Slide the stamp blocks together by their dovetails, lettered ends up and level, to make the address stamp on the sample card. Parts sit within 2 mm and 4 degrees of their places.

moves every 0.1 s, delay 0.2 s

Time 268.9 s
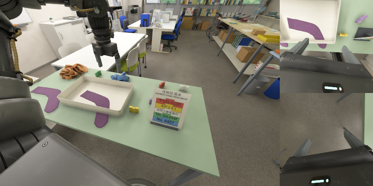C543 R655592289500600500411500545110e638512230 L460574372500600500589500455110e414499330 E526543

hold
B501500503
B503500512
B506500525
R499500502 L498501501 B509500538
B512501550
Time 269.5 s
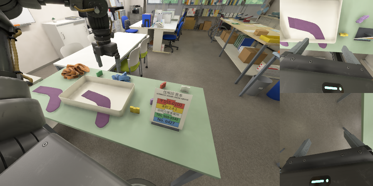C543 R655592289500600500411500545110e638512230 L460574372500600500589500455110e414499330 E526543

R498500503 B515501560
B516501567
L499500500 B518501573
B519501577
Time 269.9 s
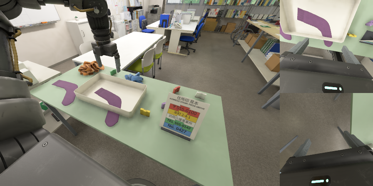C543 R655592289500600500411500545110e638512230 L460574372500600500589500455110e414499330 E526543

B519501578
R499499501 L499500500 B519501578
B519501576
B518501573
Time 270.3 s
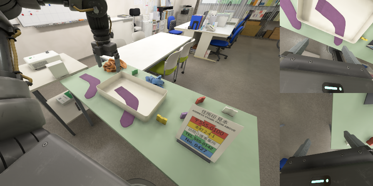C543 R655592289500600500411500545110e638512230 L460574372500600500589500455110e414499329 E526543

R500500499 B516501566
B513501556
B511501545
R501499497 L501499498 B508501534
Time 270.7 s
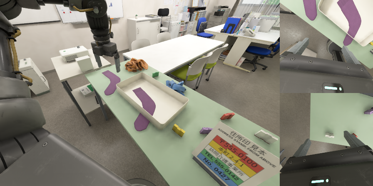C543 R655592289500600500411500545110e638511230 L460574372500600500589500455110e414499329 E526543

L502499499 B505500521
R502500498 B502500509
L502499499
R501500498
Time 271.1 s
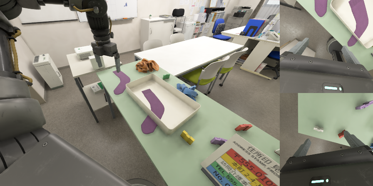C543 R655592289500600500411500545110e638511230 L460574372500600500589500455110e414499329 E526543

hold
hold
hold
hold
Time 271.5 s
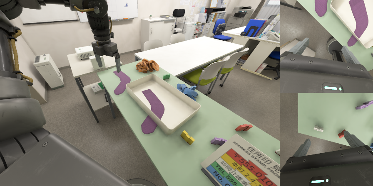C543 R655592289500600500411500545110e638512230 L460574372500600500589500455110e414499330 E526543

R502499498
R504498496501500500500
R507495494502499500500
R509493492502499500500
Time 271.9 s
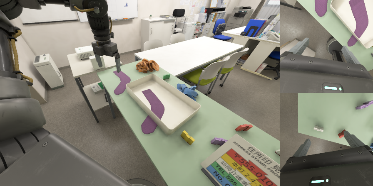C543 R656592288500600500411500545110e638511229 L460574372500600500589500455110e414499330 E526543

R512492489503499500500
R514491486504498499500
R516490483505498499500
R517490480505497500500e503496472
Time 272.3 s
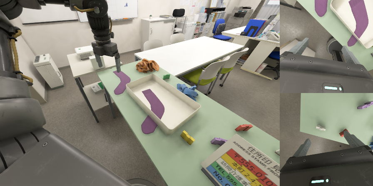C543 R660589284500600504410498543110e640511223 L460574372500600500589500455110e414499330 E526543

R518490478506497500500
R519490476506496500500
R519492474507496500500
R519494472508495500500e505506459
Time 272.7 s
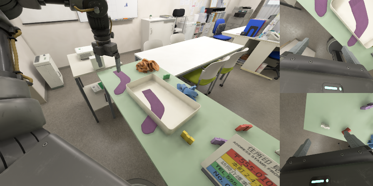C543 R667585276500599512408495539110e641510211 L460574372500600500589500455110e414499330 E526543

R517496472509495500500e504508457
R515498472510494500500e503512456
R513502473511493500500e504519456
R511506475512491500500e504523456
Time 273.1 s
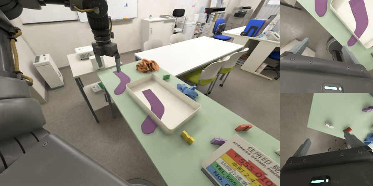C543 R674583266499597524406491532110e643514195 L460574372500600500589500455110e414499330 E526543

R508510478512490501500
R504514482513489501500
R500517488514487500500e505539466
R496519496516486499500e504542470
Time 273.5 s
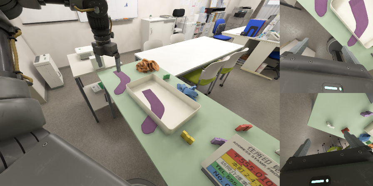C543 R677587257494592539402486517110e645525179 L460574372500600500589500455110e414499330 E526543

R491521504517484499500e504546475
R486523513518482499500e505551481
R481522522519481498500e506555490
R475520531520479497500
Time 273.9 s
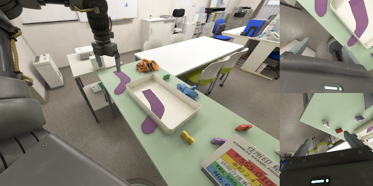C543 R674595258485581557401486493110e646542169 L460574372500600500589500455110e414499330 E526543

R469514541522478496500e507557509
R463510548523477494500e507558518
R457503556524476494500e507555529
R451497560523476494500e506546537
